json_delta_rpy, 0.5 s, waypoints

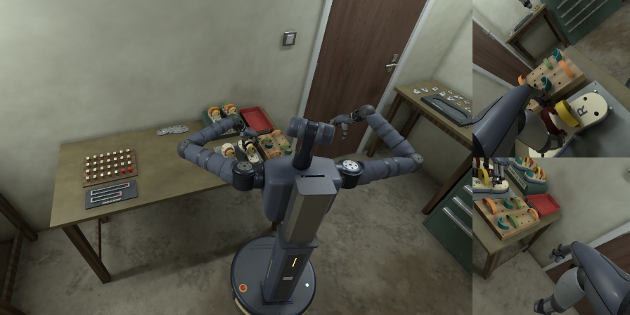R 461 -331 169, 0 0 -100, 82 57 0, 82, tips 15 -2 124, 24 95 125, 6 95 125, -10 41 66, -21 39 59. L 494 145 48, -2 -1 -100, -28 96 0, 52, tips 15 -13 124, 23 -79 126, 6 -79 125, -10 -42 56, -22 -42 51. Base. Camera -714 337 1143, 71 -7 -70, -6 -100 4

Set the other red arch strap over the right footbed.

{"right": {"position": {"x": 0.1, "y": -0.1, "z": -0.1}, "rotation": {"roll": 0.0, "pitch": 0.0, "yaw": 0.1}, "grip": 0.85, "thumb": {"thumb_x": 0.1, "thumb_y": 0.1, "thumb_z": 0.0}, "index": {"index_x": -0.1, "index_y": -0.4, "index_z": -0.1}, "middle": {"middle_x": -0.1, "middle_y": 0.5, "middle_z": -0.1}, "ring": {"ring_x": -0.1, "ring_y": -0.1, "ring_z": 0.0}, "little": {"little_x": -0.2, "little_y": 0.3, "little_z": -0.3}}, "left": {"position": {"x": 0.5, "y": -0.2, "z": -11.6}, "grip": 0.38, "thumb": {"thumb_x": 0.1, "thumb_y": -12.0, "thumb_z": -1.1}, "index": {"index_x": -0.7, "index_y": 6.2, "index_z": -0.5}, "middle": {"middle_x": 0.0, "middle_y": 6.3, "middle_z": -1.2}, "ring": {"ring_x": -0.5, "ring_y": 0.5, "ring_z": 0.6}, "little": {"little_x": 0.4, "little_y": 0.0, "little_z": -0.1}}}
